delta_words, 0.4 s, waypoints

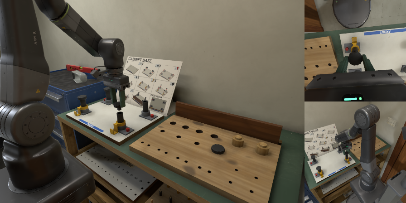R -154 297 732, 0 100 0, -76 0 65, 43. Base. Camera 443, -1 37 93, 100 4 0

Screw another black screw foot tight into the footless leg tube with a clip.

R down 9 near 1 close 10 B500500500
